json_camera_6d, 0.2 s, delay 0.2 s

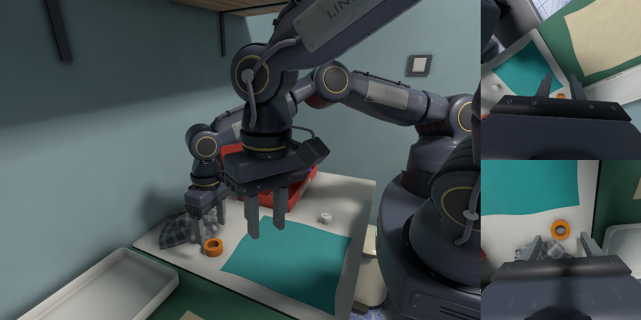R -71 169 643, 4 93 36, -49 33 -80, 78. L 40 100 407, 4 93 37, -90 20 -40, 35. Base. Camera 451, -4 -93 -36
{"right": {"position": [-0.071, 0.169, 0.643], "rotation": [0.870, 0.144, -0.472, -0.492, 0.335, -0.804], "gripper": 0.078}, "left": {"position": [0.040, 0.100, 0.407], "rotation": [0.441, 0.312, -0.842, -0.897, 0.197, -0.397], "gripper": 0.035}, "base": [0.000, 0.000, 0.000]}

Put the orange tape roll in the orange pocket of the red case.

{"right": {"position": [-0.069, 0.198, 0.656], "rotation": [0.870, 0.143, -0.472, -0.491, 0.334, -0.805], "gripper": 0.078}, "left": {"position": [0.040, 0.100, 0.407], "rotation": [0.441, 0.312, -0.842, -0.897, 0.197, -0.397], "gripper": 0.035}, "base": [0.000, 0.000, 0.000]}
